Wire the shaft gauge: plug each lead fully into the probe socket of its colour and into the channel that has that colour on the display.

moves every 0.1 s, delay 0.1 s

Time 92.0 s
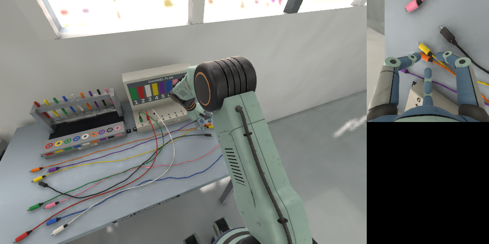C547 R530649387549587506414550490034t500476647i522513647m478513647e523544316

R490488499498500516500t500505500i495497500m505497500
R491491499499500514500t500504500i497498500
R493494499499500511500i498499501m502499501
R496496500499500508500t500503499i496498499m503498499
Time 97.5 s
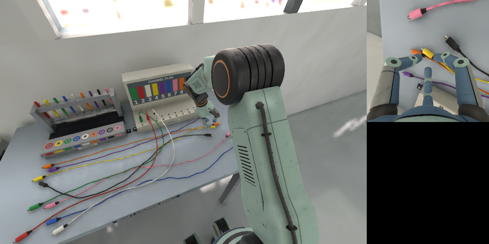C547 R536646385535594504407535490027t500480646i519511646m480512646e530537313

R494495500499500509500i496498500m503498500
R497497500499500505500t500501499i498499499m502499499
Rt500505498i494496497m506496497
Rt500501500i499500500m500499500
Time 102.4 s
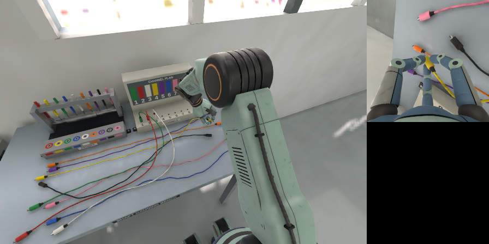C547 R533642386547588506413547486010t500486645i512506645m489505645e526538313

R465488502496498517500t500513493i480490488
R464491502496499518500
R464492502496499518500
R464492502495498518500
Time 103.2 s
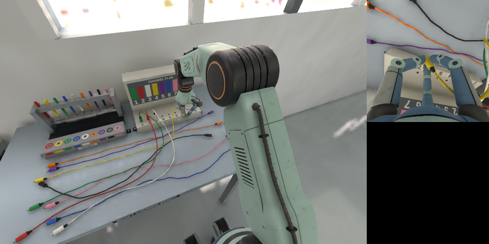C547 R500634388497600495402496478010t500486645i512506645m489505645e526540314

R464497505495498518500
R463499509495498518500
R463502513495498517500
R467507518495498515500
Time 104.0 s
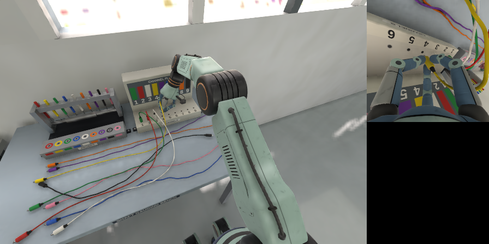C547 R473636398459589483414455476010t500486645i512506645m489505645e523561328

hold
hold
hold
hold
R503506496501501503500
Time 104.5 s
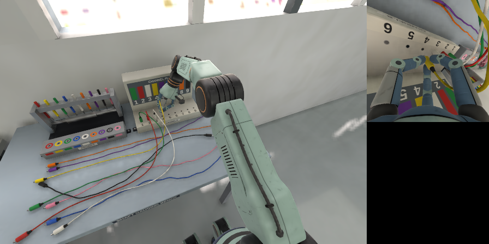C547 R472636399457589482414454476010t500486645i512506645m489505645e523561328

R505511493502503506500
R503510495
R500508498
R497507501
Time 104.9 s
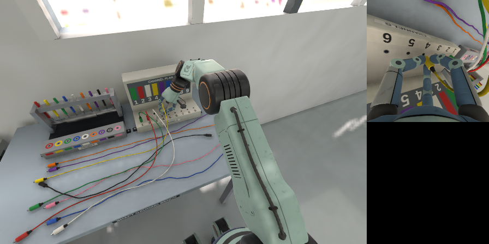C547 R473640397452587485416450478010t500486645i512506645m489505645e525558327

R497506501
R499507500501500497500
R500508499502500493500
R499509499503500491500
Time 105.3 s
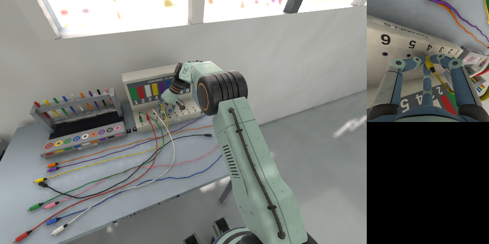C547 R472642397456589487414454477010t500487645i512506645m489505645e523558327

R499510500503500490500
R500509500502500492500
R500508500
R501508500500500498500
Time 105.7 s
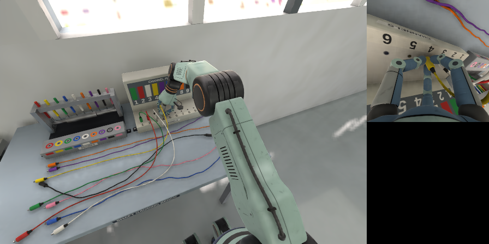C547 R472643397465593490410463475010t500488644i512507645m489506644e521558326

hold
Rt500510494i481488487
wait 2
R500504500t500505498i490494495m510495495
R500502500500500500500t500500501i500500501m501500500
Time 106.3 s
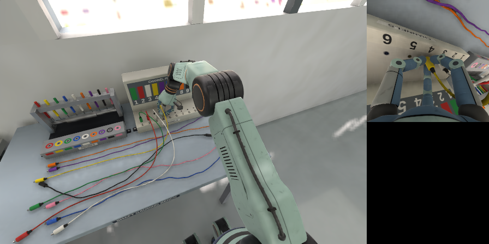C547 R472644397465593490410464476010t500487644i512507645m488505644e521558326

R500501500t500498500i502501500m498501500
R500500500500500498500t500498500i502501500m498501500
R500497500501500494500
R500493500503500491500t500499500
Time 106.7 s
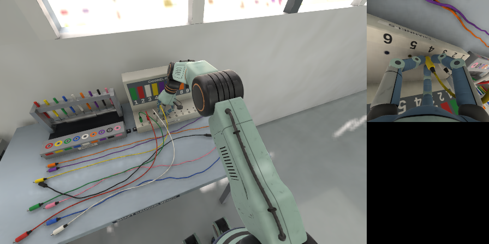C547 R472643397468594490409467475015t500485645i515508646m486507645e520557325

R500491500503500489500
R499491499503500488500
R499492500504500488500
R497491499504500488500
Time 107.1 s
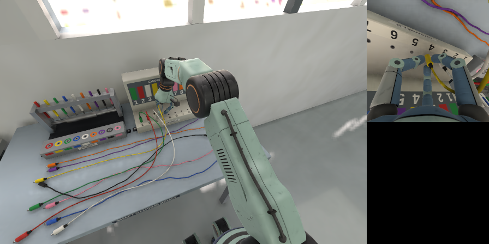C547 R473639397485599495405484474016t500485645i515508646m486507645e516556323

R497491498503501488500
R496492499503500489500t500499500i500501500m499501500
R497495499502500493500t500497501i501501500m498502501
Rt500496502i502502501
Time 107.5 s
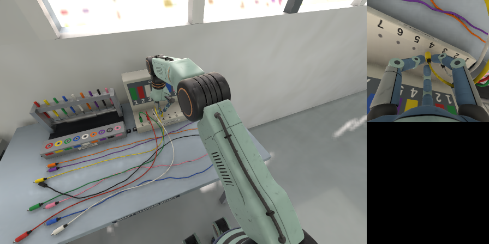C547 R472636397500600500403500474017t500484645i515509646m485507645e511557321

Rm498502502
Rt500503501i497498501m503499501
R500501500
Rt500505500i496497500m505498500
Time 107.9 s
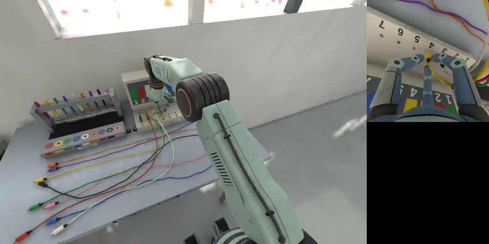C547 R472636397500600500403500474016t500484647i514508647m486508647e511557321

Rt500505500i495497500m505498500
Rt500505500m505498500
Rt500505498i494497497m506497497
Rt500501499i498499499m501499499
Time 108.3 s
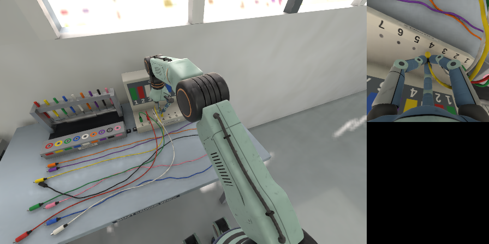C547 R472636397500600500403500474006t500490646i510505647m490506647e511557321

Rt500500501m501499500
Rt500502499i496498498m504498498
Rt500508496i489494494m511494494
Rt500513493i483491489m517490489
Rt500510495i486492491m515492491
Rt500509496i487493492m513493492
R500500500t500507496i488494493m512493493
R500501500i489494494m511494494
R500504500t500505497i491495495m510495495
R500507500m509495495
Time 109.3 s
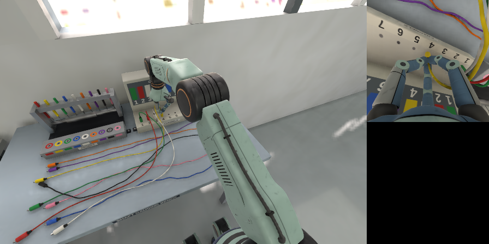C547 R472637397500600500403500474002t500492645i508504646m491504646e511557321

R500510500t500505498i492496496
R500512500i491496495
R500512500t500507497i490495494m511494494
Ri489495494
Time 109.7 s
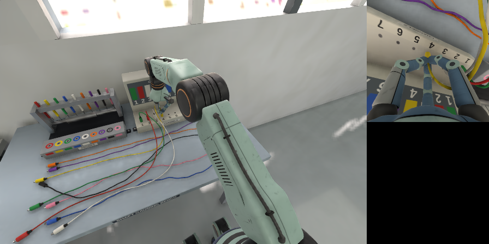C547 R471637397499600500403499474002t500492645i508504645m491504645e511557322

R500512500t500508496i488494494m512494493
Rt500509496i487493493m513493493
Rt500509495m514493492
Rt500510495i486493492
R500511500t500509495
R500506500t500504497i492496495m508496495
R500501500t500494500i502502499m498502499
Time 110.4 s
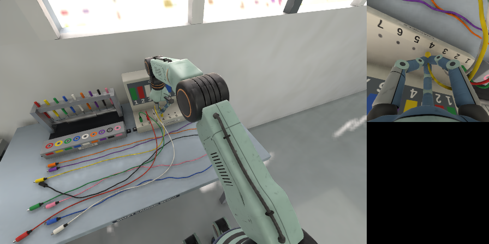C547 R472637397499600500403499474002t500492645i508504645m491504645e511557322

R500499500t500487501i510507501m490506501
R501496500t500486502i511508502m489507502
R504489501i510507502
R509483502t500497501i504503501m496503501
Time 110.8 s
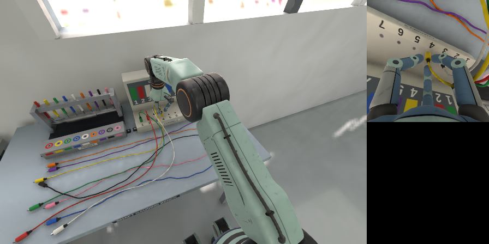C547 R473635397500600500403500474026t500478647i518511646m482510647e512557321

R519479505501500498500m499501500
R529478507501500496500t500494500i505503500m495503500
R538484507500502496500t500490500i509505500m491505500
R546491507499503496500
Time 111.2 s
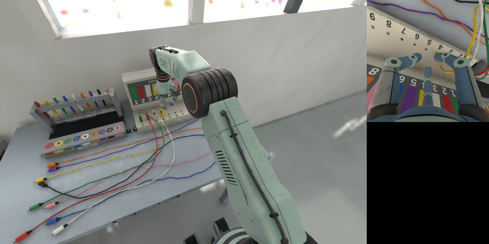C547 R484626400504600501403504475038t500472647i523514646m477513647e517552320

R549498506497504497500
R548500505497505498500
R549503504496506498500
R549504503496506499500
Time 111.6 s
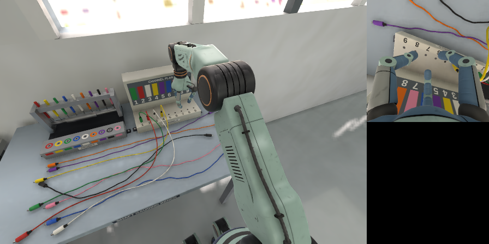C547 R506626402507600496402506482049t500468647i528517646m472516647e526549322

R549505503496506499500
R550504503497506499500
R549504504497506499500
R548505504496506499500
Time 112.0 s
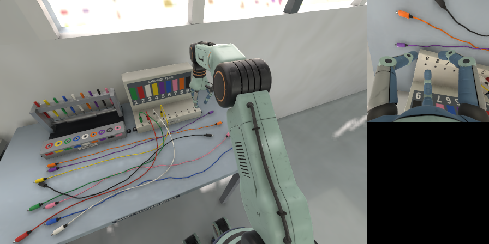C547 R528628403507599490401506491049t500468647i528517646m472516647e535550324

R548508505496506499500
R546511507496506499500
R531516511497504500500
R516521514499503500500
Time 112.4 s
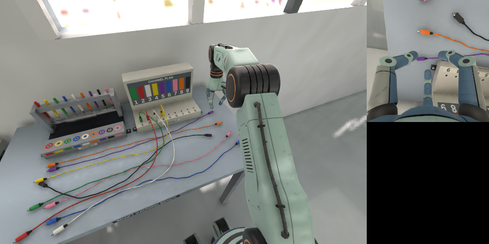C547 R545633406506598483400506499049t500468647i528517646m472516647e543557330

R505518512
R499512508
R498506504
hold
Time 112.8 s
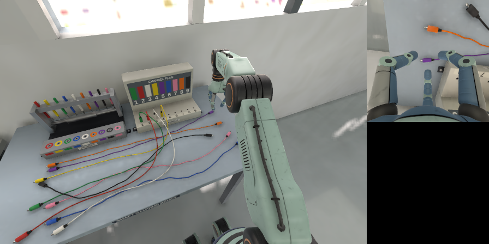C547 R547638409506598483400506500049t500468647i528517646m472516647e544564334

hold
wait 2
R498501501500497499500t500513500i490494500m511494500
R497503501501494498500
R495504501503491497500t500512500i490494500m511494500
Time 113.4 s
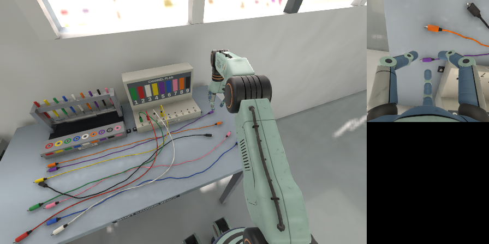C547 R546639410507598484400507497038t500474647i524514647m476514647e543564334

R494504500504488496500i495497500
R493504500505486495500t500502499i499499499m502499499
R492505501505485495500i498498500m501499500
R492505501505485496500i498499500
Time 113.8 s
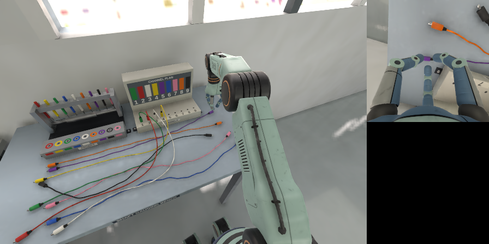C547 R544641410516598492403514479022t500482647i518510646m484509647e539558330

R492506501506485496500
R493505501506485497500
R492505501506486497500
R494505501505487497500
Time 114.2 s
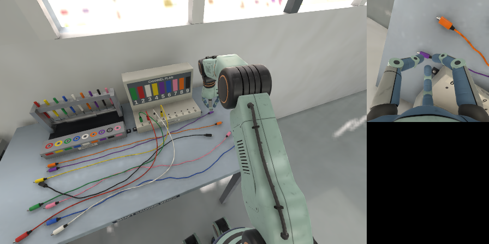C547 R541643411521598504411521459020t500482646i516509647m484509647e536552326

R495504500504489498500
R496503500504492499500
R498501500503495499500
hold
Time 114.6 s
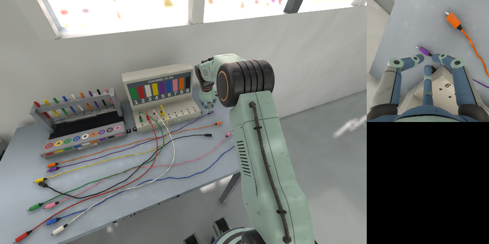C547 R539645411523596514419526448020t500482646i516509647m484509647e535549324

hold
R500500501
hold
hold
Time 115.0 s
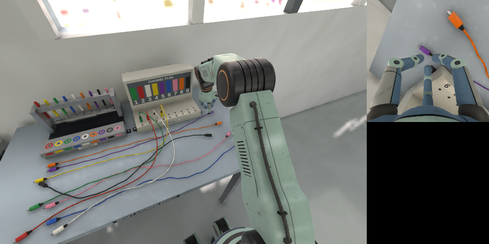C547 R539645412523596515419527448020t500482646i516509647m484509647e535549324

hold
R504508503499500502500
R508515506499500503500
R509519507498500503500
R506517505498500503500
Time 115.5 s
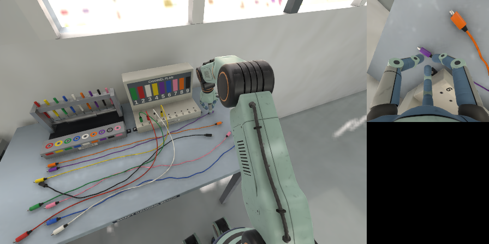C547 R541649413520597513419524447020t500482646i516509647m484509647e536553327

R504515502
R502511501
R503506501
R504504502t500499501
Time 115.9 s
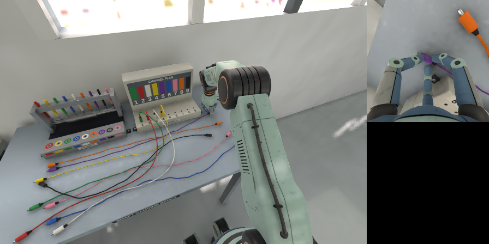C547 R542654414518598512418522447020t500483645i516509647m484509647e537556329

R505504503501500497500
R504505503503500494500m501499499
R502505501507501490500t500501500i495497498m506497497
R499505499509501486500t500503499i493496497m508495496
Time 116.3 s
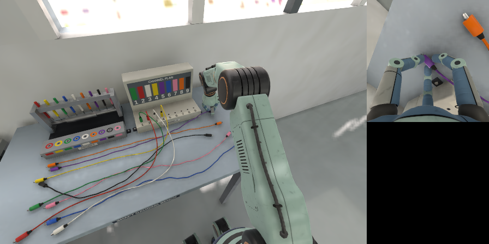C547 R544655416524596515420529448019t500484645i516509646m485509647e536555328

R498505499510500484500m507496497
R497505499510500484500
R497504498510500484500t500503499i495497498m506498498
R498504499510500485500t500504498i494497497m506497497
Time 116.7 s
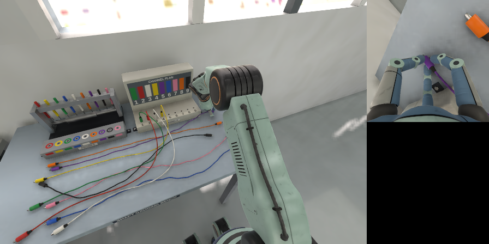C547 R544655416545584529429553455013t500484645i513507645m488506645e529554326

R499503500507500490500t500505498i493497497m508497497
Rt500506497m508497496
hold
hold
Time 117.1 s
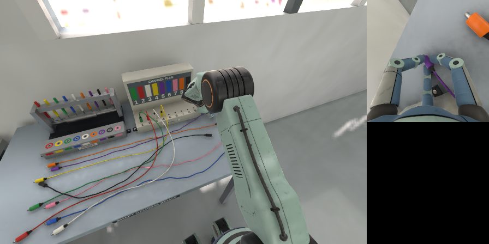C547 R544656415554576535436565459012t500485645i513506645m488505645e526555326

R498491500498500502500t500508496i490497495m510496495
R495480499497501504500t500510495i488496494m512494493
R490471497496502507500i487494493m513493493
R485469495494503511500t500510495i486493492m514492492
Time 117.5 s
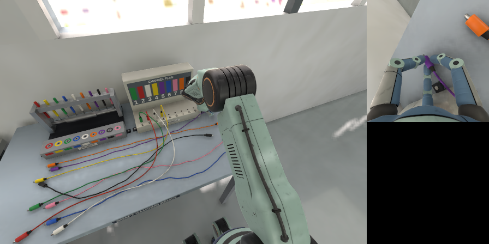C547 R542650415552579532433561458011t500486644i512506645m488506645e527551324

R479474492492504514500t500510495i485493492m515492491
R474480489491504515500t500511494i484492491m516492490
R471485488491504516500t500512493i483492490m517491489
R470489488491504516500m518491489
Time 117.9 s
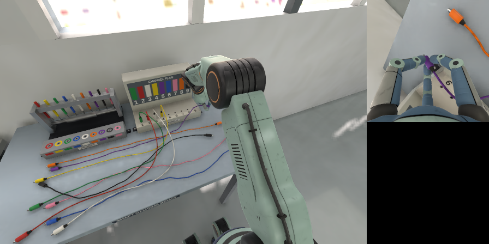C547 R532640411535591520420541456011t500486644i512506645m488505645e528547321

R471491487491504516500t500512494
R471492486492505517500
R470492486492505517500
R470493486492504517500
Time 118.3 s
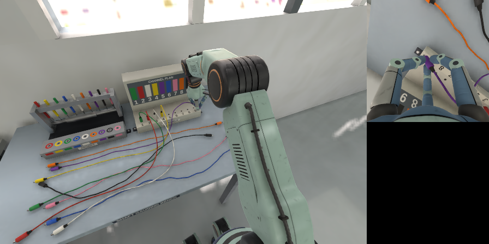C547 R518636405513599507410515459010t500487644i512506645m488505645e529546320

R469493487493505517500
R470494488493505517500
R469495488493504517500
R468497490493504518500
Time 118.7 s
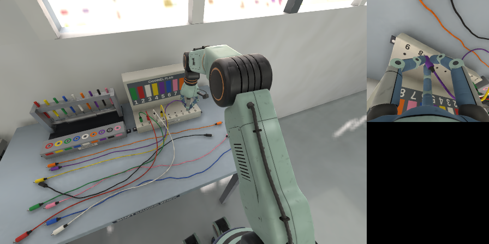C547 R504633399488599497407488465010t500487644i512506645m488505645e530545320

R468499494494505518500
R468502499494505517500
R468506507495504515500
R472510514497503512500
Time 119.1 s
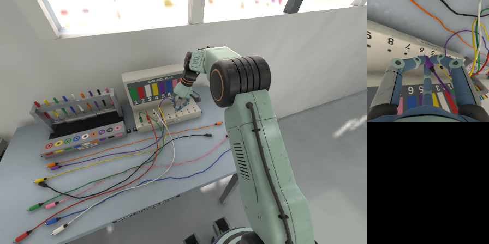C547 R489633397463593490411462473010t500487644i512506645m488505645e529550323

R480510514498502508500
R488507509498501505500
R494503504
R498501501
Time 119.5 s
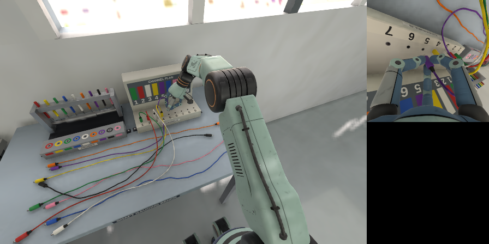C547 R481636402454588488415452477010t500487644i512506645m488505645e528557328

hold
R500501500
hold
hold
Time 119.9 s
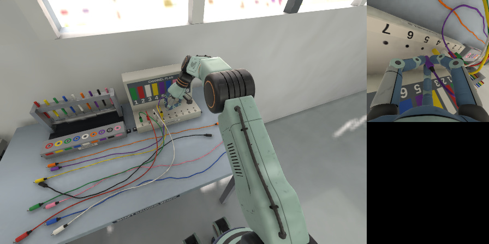C547 R481636402454588488415452477010t500487644i512506645m488505645e528558328

hold
hold
R503505496501501501500
R505509493501501502500
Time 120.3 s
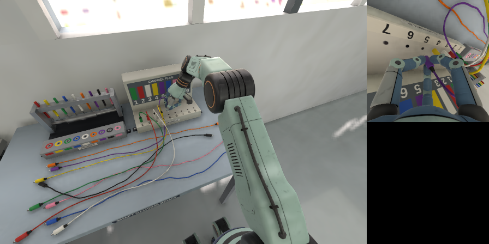C547 R481636402453588488415452477010t500487644i512506645m488505645e529556327

R503508495
R499507499
R497507501
R498506501
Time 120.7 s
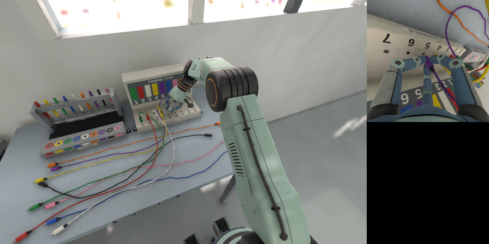C547 R482640400452587489416451477010t500487644i512506645m488505645e529556327

R499507500
R500508500500501499500
R500509500500501497500
R500510500501500497500
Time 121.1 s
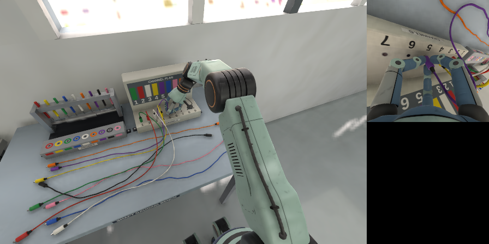C547 R481642401453587490416451478010t500488644i512507645m488506645e528557328

R500510500
hold
hold
Ri484490490m519491488
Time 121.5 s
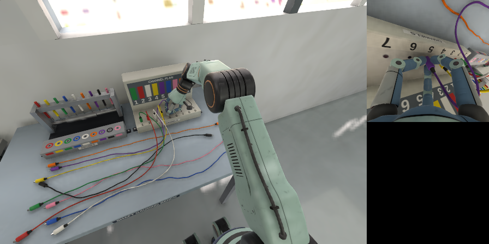C547 R481643401454588490415453477010t500488644i512508645m488506645e528557328

hold
hold
R500506500
Rt500507496i488492494m513493493
